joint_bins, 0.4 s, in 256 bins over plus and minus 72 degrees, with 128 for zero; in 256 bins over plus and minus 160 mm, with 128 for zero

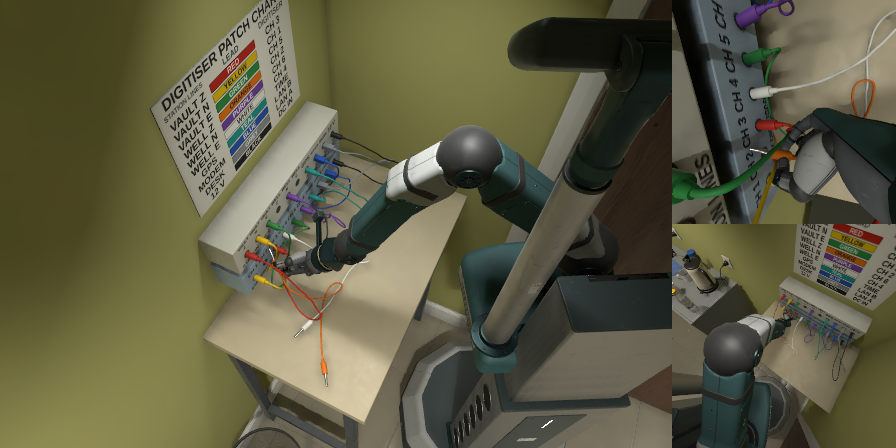R joints -80 42 111 -19 158, 173 628 982, -6 98 -17, 28 -14 -95, 1, tips 14 35 106, 19 56 108, 6 45 63. Torso joints 713. Base. Camera -418 452 2004, 57 2 -82, -3 -100 -4

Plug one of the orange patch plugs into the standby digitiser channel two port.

128 128 128 127 129 1 128 128 128 128 128 128 128 128 128 128 128 128 128
